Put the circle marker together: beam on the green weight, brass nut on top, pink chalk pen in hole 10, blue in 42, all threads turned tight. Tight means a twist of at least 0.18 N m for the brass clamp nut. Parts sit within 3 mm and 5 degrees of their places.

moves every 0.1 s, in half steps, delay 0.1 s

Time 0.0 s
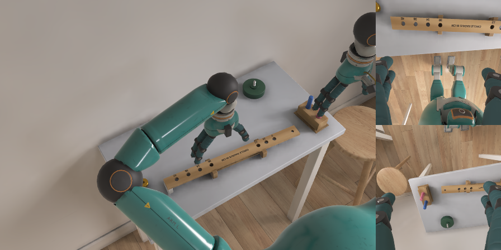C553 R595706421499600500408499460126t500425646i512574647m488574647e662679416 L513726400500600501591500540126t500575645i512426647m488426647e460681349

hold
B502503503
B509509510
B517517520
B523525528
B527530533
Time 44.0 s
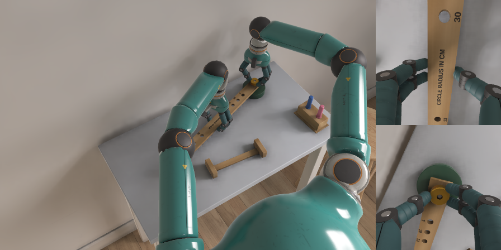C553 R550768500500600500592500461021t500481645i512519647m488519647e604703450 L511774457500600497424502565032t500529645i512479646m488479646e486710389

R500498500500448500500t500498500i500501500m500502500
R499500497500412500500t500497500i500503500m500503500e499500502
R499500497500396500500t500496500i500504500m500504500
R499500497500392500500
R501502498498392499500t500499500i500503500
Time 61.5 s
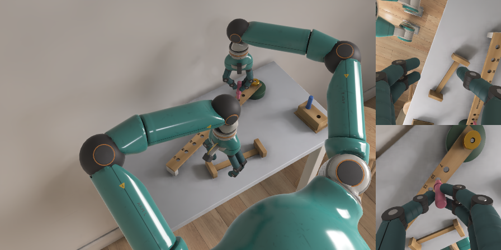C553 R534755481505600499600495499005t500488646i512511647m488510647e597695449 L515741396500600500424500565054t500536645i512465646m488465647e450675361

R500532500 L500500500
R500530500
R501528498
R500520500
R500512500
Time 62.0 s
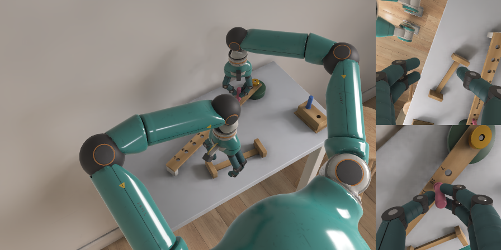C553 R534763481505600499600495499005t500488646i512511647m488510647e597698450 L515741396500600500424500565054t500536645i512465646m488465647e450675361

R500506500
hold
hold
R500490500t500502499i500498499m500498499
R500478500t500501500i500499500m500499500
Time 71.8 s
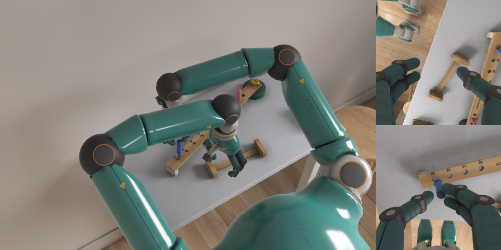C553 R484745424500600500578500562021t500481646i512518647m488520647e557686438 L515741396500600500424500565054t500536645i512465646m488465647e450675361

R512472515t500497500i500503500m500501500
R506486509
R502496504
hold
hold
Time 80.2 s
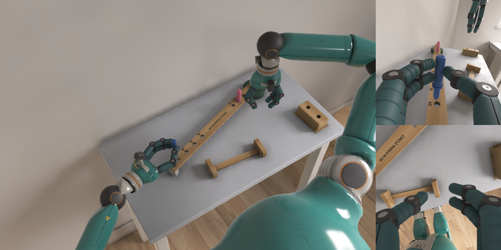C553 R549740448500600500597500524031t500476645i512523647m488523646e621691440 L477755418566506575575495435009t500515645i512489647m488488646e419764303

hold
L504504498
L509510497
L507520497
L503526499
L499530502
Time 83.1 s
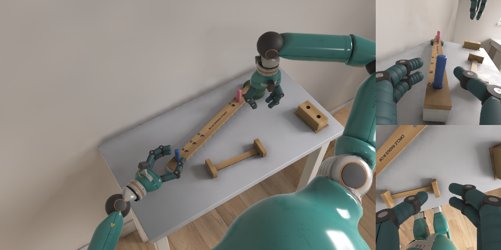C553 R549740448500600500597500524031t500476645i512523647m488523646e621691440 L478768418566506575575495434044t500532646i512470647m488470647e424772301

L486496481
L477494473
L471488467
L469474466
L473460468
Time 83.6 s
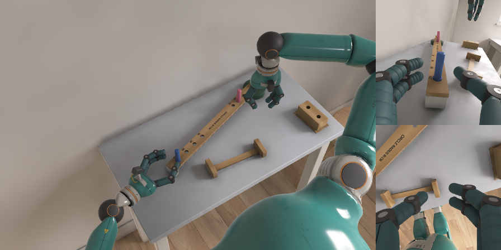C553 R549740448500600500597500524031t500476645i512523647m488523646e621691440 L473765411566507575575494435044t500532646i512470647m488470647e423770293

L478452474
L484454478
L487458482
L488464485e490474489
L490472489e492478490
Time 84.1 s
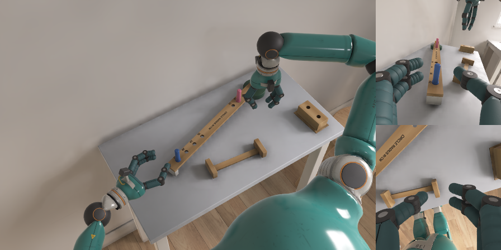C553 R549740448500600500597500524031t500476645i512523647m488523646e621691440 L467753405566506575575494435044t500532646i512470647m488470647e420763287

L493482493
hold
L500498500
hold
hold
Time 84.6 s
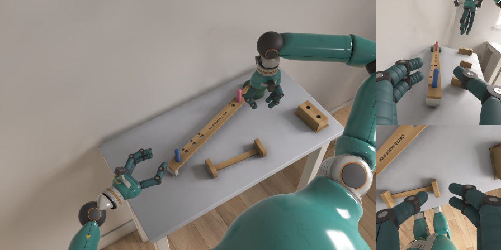C553 R549740448500600500597500524031t500476645i512523647m488523646e621691440 L466750404566506575575494435044t500532646i512470647m488470647e420761287

hold
hold
hold
hold
hold
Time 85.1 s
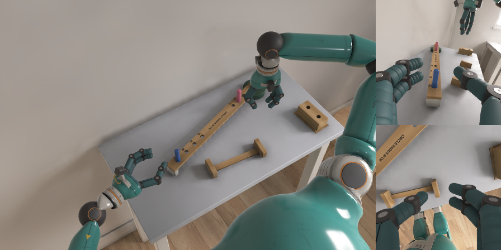C553 R549740448500600500597500524031t500476645i512523647m488523646e621691440 L466750404566506575575494435044t500532646i512470647m488470647e420761287

done
